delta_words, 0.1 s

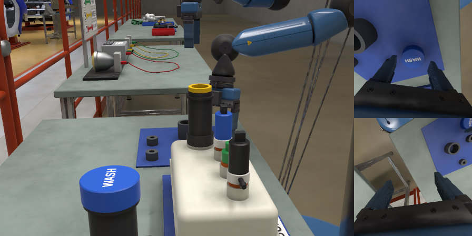R 46 146 1240, 0 100 0, -23 0 -97, 94. L 100 354 960, -10 98 -17, 86 0 -52, 72. Base. Camera 400, -1 31 95, 100 2 0

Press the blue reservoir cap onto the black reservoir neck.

R right 0 L down 15 tipaway 0 B500500500
